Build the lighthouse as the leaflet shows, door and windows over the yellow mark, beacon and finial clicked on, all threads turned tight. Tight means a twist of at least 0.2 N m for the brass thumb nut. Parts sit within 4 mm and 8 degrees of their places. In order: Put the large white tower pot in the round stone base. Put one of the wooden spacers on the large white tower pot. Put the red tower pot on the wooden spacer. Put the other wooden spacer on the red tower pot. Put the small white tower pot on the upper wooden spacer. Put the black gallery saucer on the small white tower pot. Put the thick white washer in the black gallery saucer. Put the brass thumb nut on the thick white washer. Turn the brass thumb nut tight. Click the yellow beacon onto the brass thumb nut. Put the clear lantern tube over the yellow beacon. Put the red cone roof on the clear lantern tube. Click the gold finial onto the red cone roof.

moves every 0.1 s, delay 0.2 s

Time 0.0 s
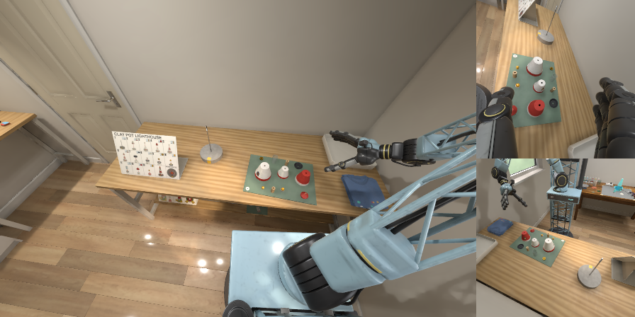C551 R613645381435558549532462587152t500408676i530590678m500590678r470590678e609517290

hold
R500498500
R500493500e500493500
R500487500e501486500
R500481500e500481500
R500476500e497478499
R500474500e496477499
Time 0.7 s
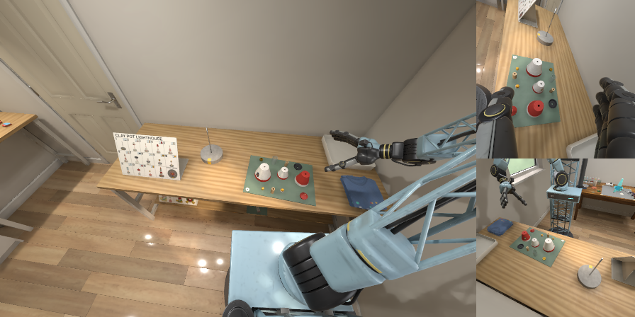C551 R613644381435558549532462587152t500408676i530590678m500590678r470590678e608517290

R500477500e499478499
R500480500e501479500
R500479500e500479500
R500479500e500479500
R500480500e501480500
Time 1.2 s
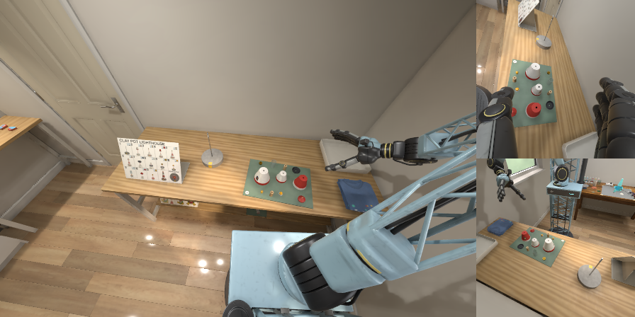C551 R613643381435558549532462587152t500408676i530590678m500590678r470590678e607517290

R500481500e501480500
R500479500e500479500
R499478500e500479500
R500479500e500479500
R500480500e500480500
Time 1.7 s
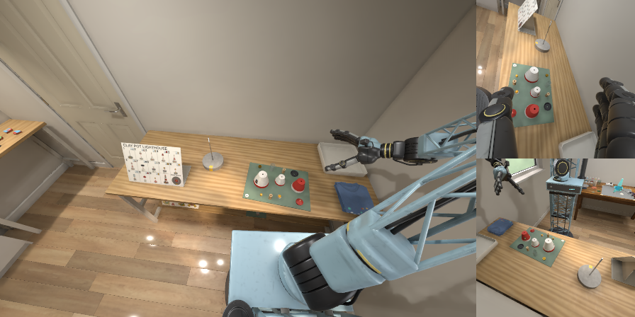C551 R613643381435558549532462587152t500408676i530590678m500590678r470590678e608516290

R500482500e501481501
R500486500e504483502
R500493500e504489502
hold
hold
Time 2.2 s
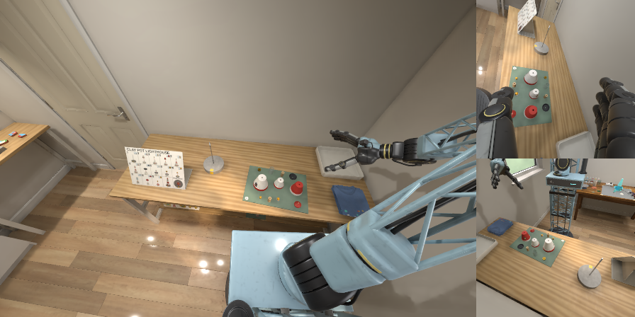C551 R614645381435558549532462587152t500408676i530590678m500590678r470590678e609517290

hold
hold
hold
Ri500503499r500503499
Ri500513494r500513494
Ri500520490r500520490
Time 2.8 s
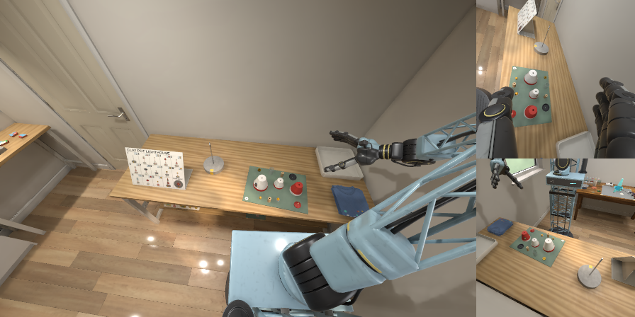C551 R613645381435558549532462587152t500408676i530591678m500590678r470591678e609517290

Ri500527483r500527483
Ri500521485r500521485
Ri500513490r500513490
Ri500507494r500507494
hold
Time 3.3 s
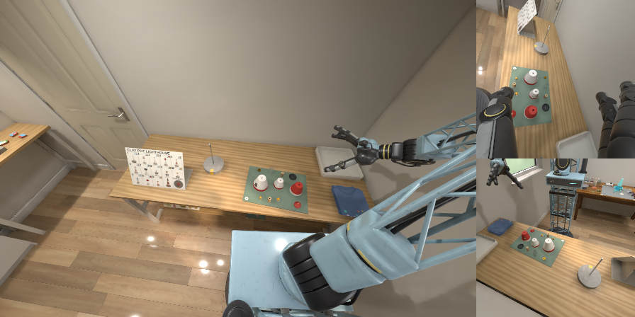C551 R613645381435558549532462587152t500407676i530622660m500590678r470622660e609517290

hold
R496503501t500504500m500496500
R489510503t500507500m500493500
R479520506t500510500m500491500
R471528509499502500500t500510499m500490499
R464534511497504501500t500509499m500490499
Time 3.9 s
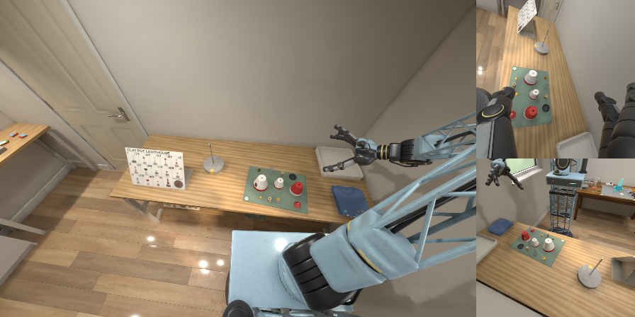C551 R610648382435558549532462587148t500413676i530625657m500584679r470625657e610519292

R459539512494507502500t500508500m500490500
R457542512493509502500t500507500m500490500
R456542512492509502500t500506500m500489500
R457541512492510503500t500507500m500489500
R457541512493510503500t500507500m500489500
